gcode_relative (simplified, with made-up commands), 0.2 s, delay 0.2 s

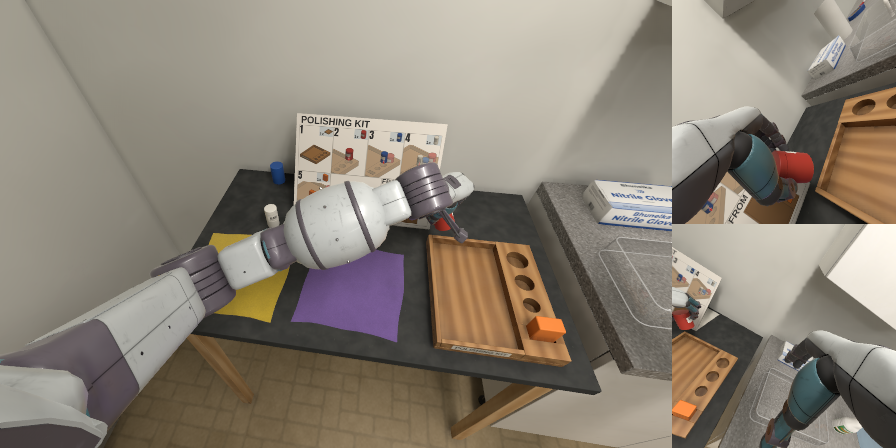R 552 -510 391, 0 -1 -100, 100 0 0, 119, tips 21 -14 152, 30 130 154, 6 130 155. L 735 -109 148, 36 3 -93, -78 56 -28, 44, tips 21 -26 153, 30 -90 154, 6 -90 154. Base. Head 14 47. Camera 137 19 684, 66 16 -73, 24 -97 0

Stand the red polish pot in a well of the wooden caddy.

T2 G91 G1 X-2.9 Y-47.1 Z0.4 A5.6 B-1.3 C-4.3 S29.4
